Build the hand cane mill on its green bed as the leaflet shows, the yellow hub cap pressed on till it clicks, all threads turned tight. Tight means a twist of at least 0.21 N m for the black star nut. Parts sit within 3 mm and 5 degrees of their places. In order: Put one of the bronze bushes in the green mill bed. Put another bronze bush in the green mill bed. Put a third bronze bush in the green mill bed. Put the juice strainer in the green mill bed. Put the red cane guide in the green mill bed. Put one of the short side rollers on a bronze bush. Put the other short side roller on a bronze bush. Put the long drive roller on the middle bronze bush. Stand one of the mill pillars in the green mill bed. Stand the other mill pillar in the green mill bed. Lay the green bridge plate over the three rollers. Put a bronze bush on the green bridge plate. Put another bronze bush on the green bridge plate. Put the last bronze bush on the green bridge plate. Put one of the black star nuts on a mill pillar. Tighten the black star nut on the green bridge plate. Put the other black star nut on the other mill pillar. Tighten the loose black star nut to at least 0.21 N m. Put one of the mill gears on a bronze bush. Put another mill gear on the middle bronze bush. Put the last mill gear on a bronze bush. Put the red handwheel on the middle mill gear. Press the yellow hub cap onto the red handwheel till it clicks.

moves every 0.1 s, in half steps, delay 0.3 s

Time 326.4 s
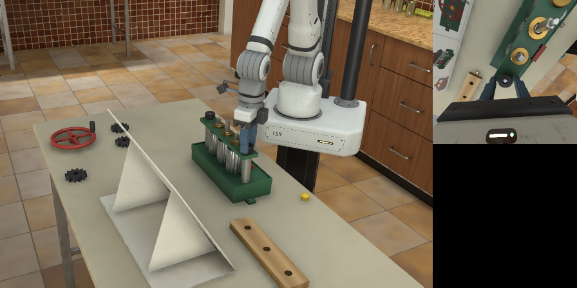C528 R527657540501600501538499592039e557530596

hold
hold
hold
hold
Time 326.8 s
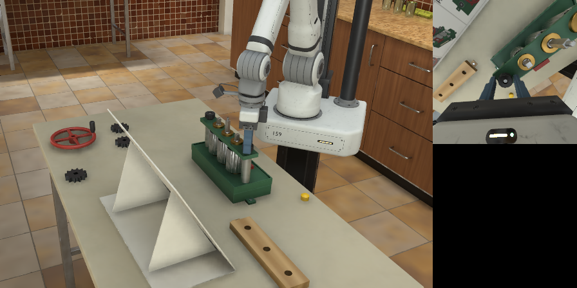C528 R527657540501600501515498599039e557530596

R500502500
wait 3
R501500503500500500461
hold
R500500500
hold
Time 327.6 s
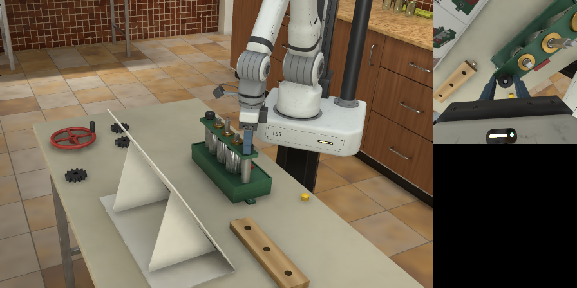C528 R527657540501600501515498599039e557530596

hold
hold
R498500499499514502500
R498500499499538502500
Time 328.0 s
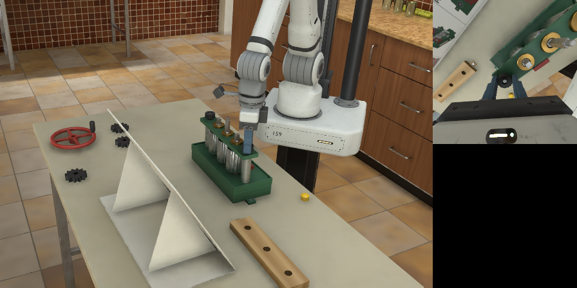C528 R527657541501600501515498599031e557530596

R500500500500566500500
R500500500500590500500
R500500500500602500500
R500500500500606500500
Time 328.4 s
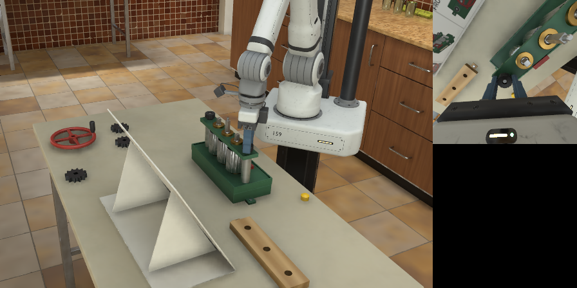C528 R527657541500600501527499596031e557530596

R500500500500606500500
R500500500499606502500
R500500500499606502500
R500500500500606500500
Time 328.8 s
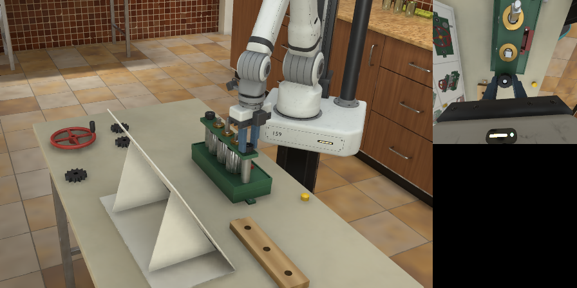C528 R527657540501600501588499547031e557530596

R500498500500606500500
R500498500500608500500
R500498500500608500500
R500498500500606500500
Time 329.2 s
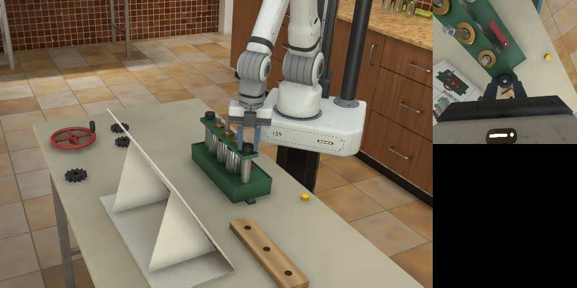C528 R527657540501600501596500471031e557530596

R500498500500606500500
R501498498500606500500
R501498498500606500500
R501498498500606500500
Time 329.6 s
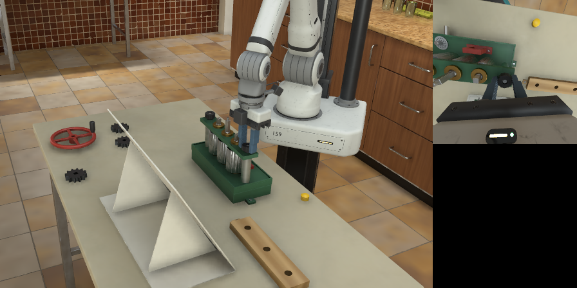C528 R527657540501600501556500417031e557530596

R501498498500608500500
R501498498500608500500
R501498498500606500500
R501498498500606500500
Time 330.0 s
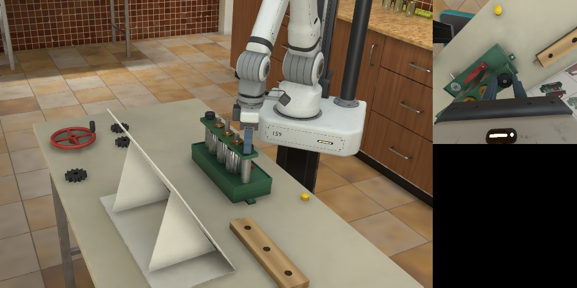C528 R527657541501600501481501402031e557530596

R501498498502596501500
R501498498500580500500
R501498498500556500500
R501498498500528500500
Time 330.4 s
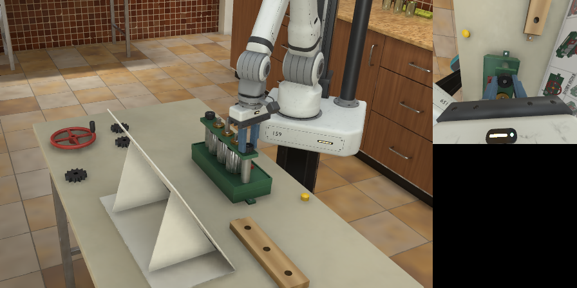C528 R527657541501600501417501444031e557530596

hold
R500498500
hold
R500498500500512500500
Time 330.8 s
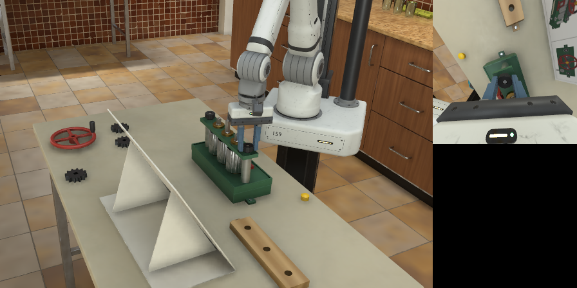C528 R527657540501600501402501482030e557530596

R500498500500530500500
R500498500500534500500
hold
hold
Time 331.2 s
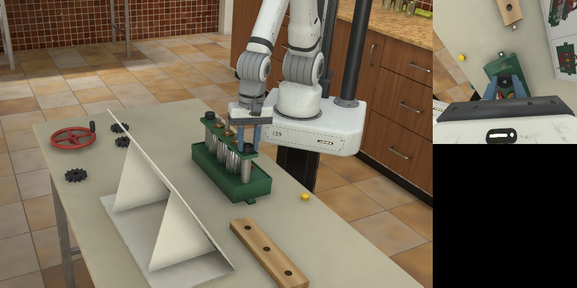C528 R527657540501600501401501487030e557530596

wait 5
R499496502500502500510
R499496502500502500509
hold
hold
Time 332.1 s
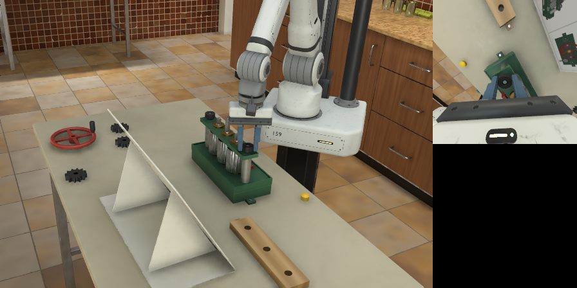C528 R527657540501600501400501499031e557530596

hold
hold
hold
hold
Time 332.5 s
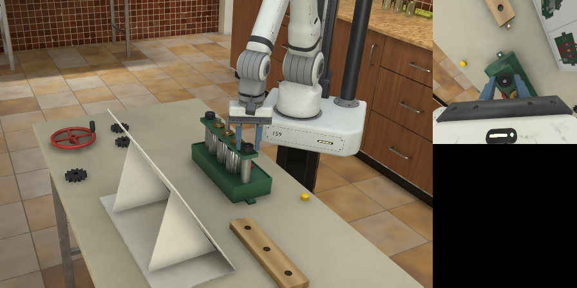C528 R527657540501600501400501500040e557530596

hold
hold
hold
R501502498
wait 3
R499480502500500500540
R494460506500500500540
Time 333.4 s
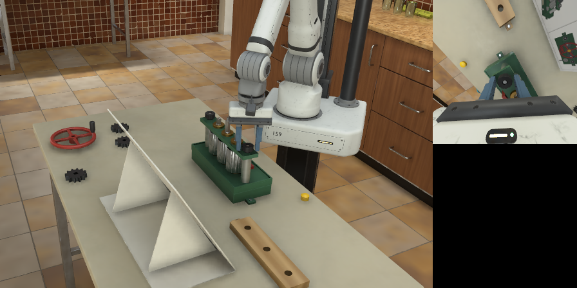C528 R527657540501600501400501500040e557530596

R474442521500502500540
R450434539500502500533
R429444553
R418458562500502500500
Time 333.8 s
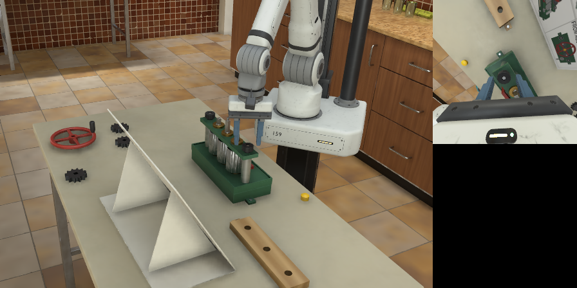C528 R526651541501600501400501500053e558529599

R413470565
R412476567502502501500
R411494569501502503500
R411512569501502503500
